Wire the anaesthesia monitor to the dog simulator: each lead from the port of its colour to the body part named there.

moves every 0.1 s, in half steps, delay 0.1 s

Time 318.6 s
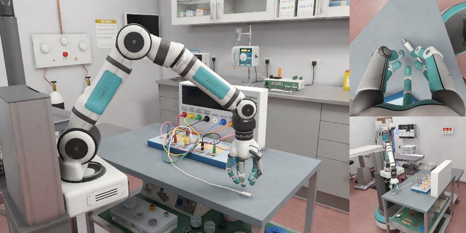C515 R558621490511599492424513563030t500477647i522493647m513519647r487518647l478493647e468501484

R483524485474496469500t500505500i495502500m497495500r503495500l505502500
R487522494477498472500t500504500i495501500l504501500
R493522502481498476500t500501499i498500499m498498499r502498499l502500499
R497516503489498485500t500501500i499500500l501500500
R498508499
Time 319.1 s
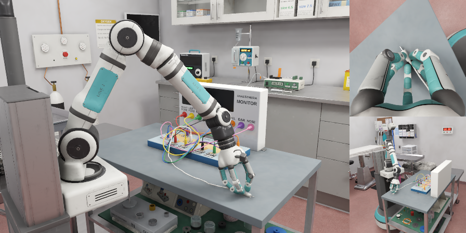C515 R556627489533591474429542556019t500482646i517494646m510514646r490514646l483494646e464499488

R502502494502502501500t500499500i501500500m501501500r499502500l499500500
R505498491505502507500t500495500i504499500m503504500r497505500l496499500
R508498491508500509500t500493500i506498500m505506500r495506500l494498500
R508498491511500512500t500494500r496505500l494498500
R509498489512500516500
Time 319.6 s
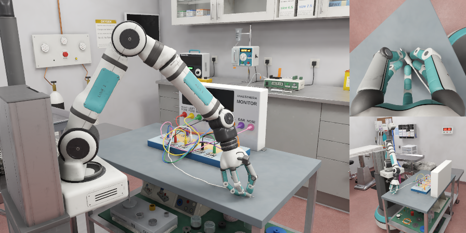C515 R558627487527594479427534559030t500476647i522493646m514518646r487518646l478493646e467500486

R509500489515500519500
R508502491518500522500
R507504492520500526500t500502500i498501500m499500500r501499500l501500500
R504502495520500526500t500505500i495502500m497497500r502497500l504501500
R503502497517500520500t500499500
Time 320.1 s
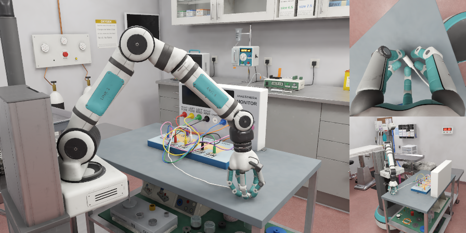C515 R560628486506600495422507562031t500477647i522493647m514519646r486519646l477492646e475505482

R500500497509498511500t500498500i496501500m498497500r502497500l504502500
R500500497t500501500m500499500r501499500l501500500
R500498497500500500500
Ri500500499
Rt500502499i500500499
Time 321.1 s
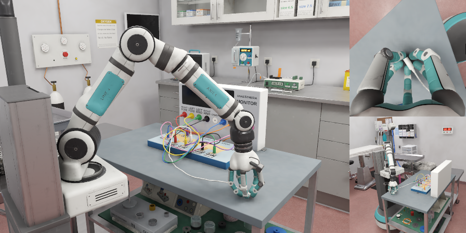C515 R560628485513599489423517561026t500480646i518494646m513517646r488517647l481494646e473503483

R492494506474500466500i499500500m499499500r501499499
R493494505477500469500
R495496503477502472500
R492496503477502472500
R492496503477500469500
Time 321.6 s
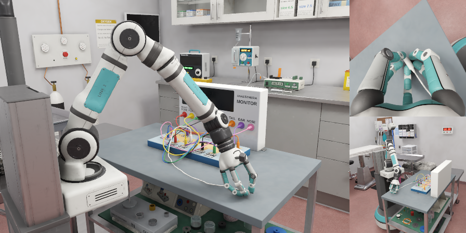C515 R559626486543584465435555552025t500480646i517494646m512517646r488516646l481494646e465499489

R495496503480500472500
R499496502488500484500
R500496500495500493500
R500498497
hold
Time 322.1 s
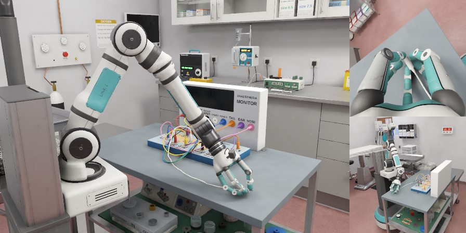C515 R558625487554573458443568546025t500480646i517494646m512517646r488516646l481494646e465500492

R497498497497500497500t500502499i498501499m498498499r502498499l503501499
R493496499485500481500t500507496i490503495m494492495r506492495l510503495
R490492505472500465500t500510494i486505492m491488492r509488492l514504492
R493492508477500469500t500512493i484505490m489486490r511486490l516505491
R496494505488500484500t500510494i485505490m490487490r510487490l514505491
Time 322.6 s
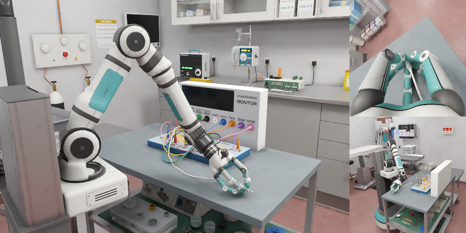C515 R557624488565555448457583534011t500487643i511496642m509510642r491510642l488496642e468503498

R498496499495500493500t500509495m491489491r510488491
hold
hold
R498500499502500501500
R502504494512500516500
R506508490526502537500
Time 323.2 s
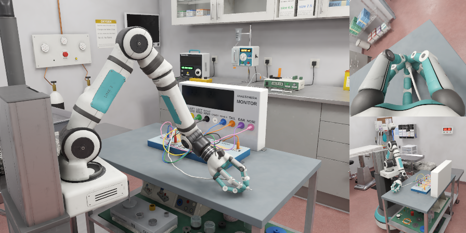C515 R557624488566554448458584534010t500488643i511496642m508510642r492510642l489496642e467502497

R506504490531500541500
R507500492529498534500
R507498495525500530500
R505498497515500519500
R501498498508500507500
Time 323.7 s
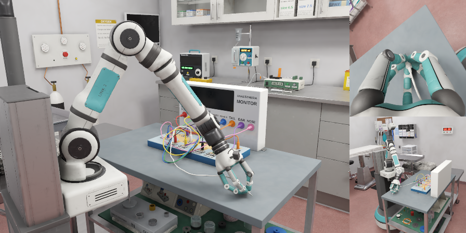C515 R559626486544583465436556552010t500488643i511496642m508510642r492510642l489496642e465499489

hold
hold
hold
Ri485506490m490490492r510489491
R497494500
R495480503500498497500
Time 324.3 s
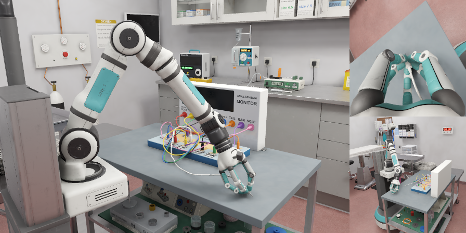C515 R559626487543584466435554553010t500488643i510496642m508510642r492510642l489496642e464499489

R491462511500494494500
R486446525499488492500t500507496
R484434545494480489500
R479428569485468487500
R476428588481458486500
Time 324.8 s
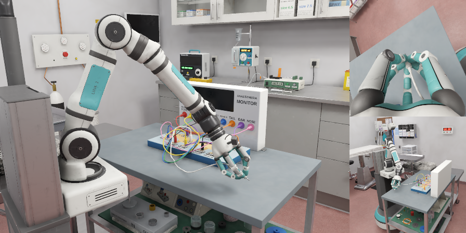C515 R556611497555578470432563538010t500487643i510496642m508510642r492510642l489496642e451493488

R476434596476452484500
R477442602472448483500
R478450606469448484500i485505489
R477458608469448484500l514505491
R479464612469448481500
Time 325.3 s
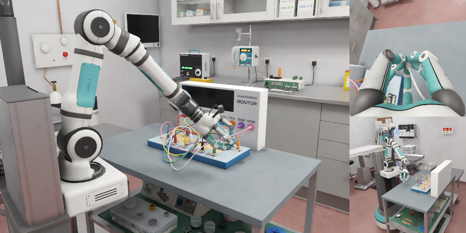C515 R550595526578561483437576486010t500487643i510496642m508510642r492510642l489496642e440491490

R479472612470450479500
R480480613470450479500m491491492
R482484615470452476500
R483490616471454475500
R485496614473454476500
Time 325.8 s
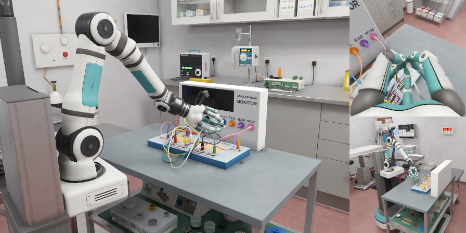C515 R545589556590543505467576444010t500487643i510496642m508510642r492510642l489496642e440492496

R486502616476456476500i485506489
R487510614479458476500
R490516614480462477500
R491522612483464477500
R494528612484466478500
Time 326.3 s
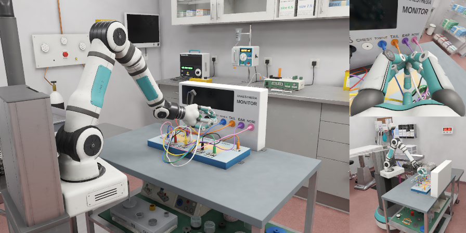C515 R541592593590525535513562423010t500487643i510496642m508510642r492510642l489496642e448500514

R499534603487470481500l514506490
R504536589493478486500
R510534567497486492500
R511530545498492496500t500509495i485505490m490488491r510487491l514505491
R510524525
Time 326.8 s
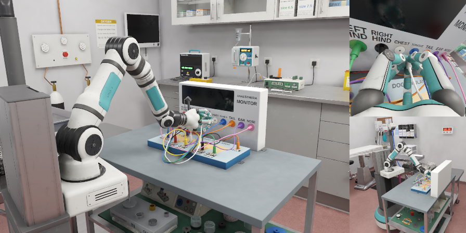C515 R542601616585518549533553422010t500488643i510496642m508510642r492510642l489496642e454510527

R506510508
R503502500t500510495
Rr511487490
Ri484506490l515505491
hold
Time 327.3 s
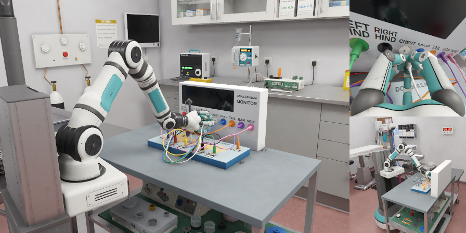C515 R543603618585519550534553423009t500488644i511496643m508509643r492510643l489496643e456513531

Rt500511493m489487490l515505490
R503498500
R505498504
R509498508
R511496509
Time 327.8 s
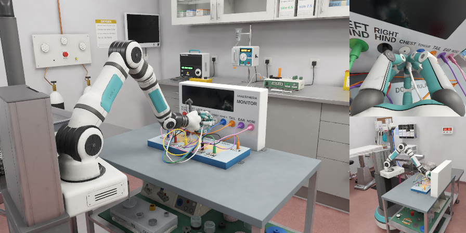C515 R544604619585519550534553422009t500488644i510496643m508509643r492510643l489496643e457514531

R512496511
R511498509
R506498505
hold
hold
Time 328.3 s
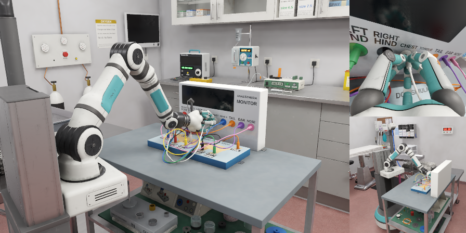C515 R545603621585518550534553423009t500488643i510496643m508510643r492510643l489496643e457515532

hold
R504498501t500514491i479507484m486483485r514482485l520507485
R506498502t500524481i467511469m479473470r522472469l532511470
R511498509t500528476i463513460m476469462r524468461l536512462
R517498515t500528476l536512462
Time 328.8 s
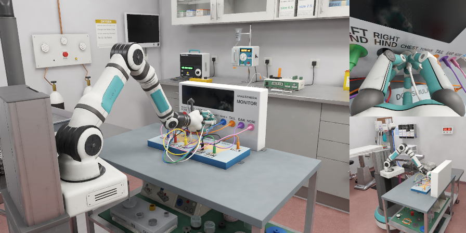C515 R546603622585518550534553423007t500489642i510497643m508509643r492509643l490497642e458516533

R520498517t500527477i463512461
R521498519l536511463
R518498516t500526478i463511462l536511464
hold
hold
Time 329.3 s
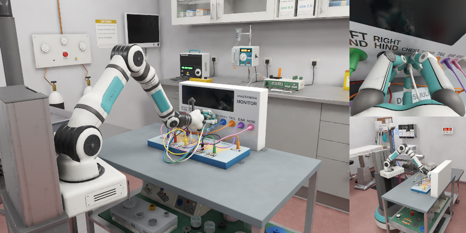C515 R547603623585518550534553422007t500491641i510498642m509509643r492510643l490498641e458517534

R510498506
R506498500
R503500497
R501500496t500525479i464512463l535509465
Rt500518487i472509476m480476475r519475474l528507477
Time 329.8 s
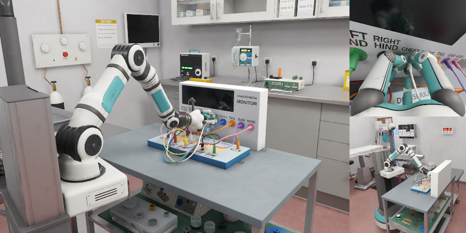C515 R547603623585518550534554423007t500491641i509497642m509509643r492510643l490498641e458517533

R503498497t500502499i492503495m492493494r508492494l509501496
R501498496t500490504i508497504m502506503r497505503l492497504
R500498494t500488505i511497505m503509504r496508504l490496505
R495498488t500488505i512497505m503509504r496508504l489496505
R489498482t500494502i507498502m503506502r497506502l491496503
R489496488i502499500m501501500r499501500l494497502
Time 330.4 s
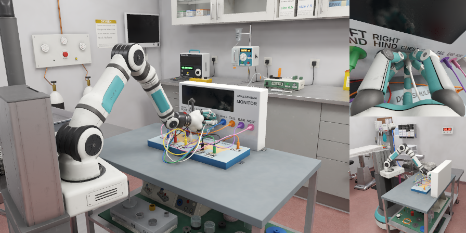C515 R546603622585518550534553423024t500480646i519494647m511516646r488516647l481494646e458516532

Rt500501499i499500499l499499500
R500498497
Rt500501500l502501500
Rt500501500l502501499
Rl502501499
Rl502501499
R501496496
hold
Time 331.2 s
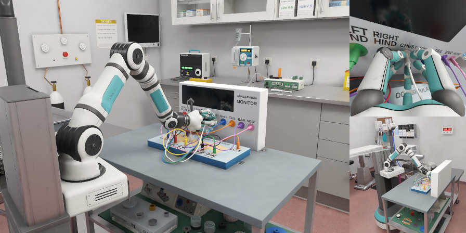C515 R545603621585518550534553423027t500479646i520493646m512517647r487517647l480493647e457515532

hold
hold
R483494485499498502500t500498500i502499500m501501500r499502500l498499500
R466490472496498502500
R451480459496496502500
R440470450496496502500l499500500
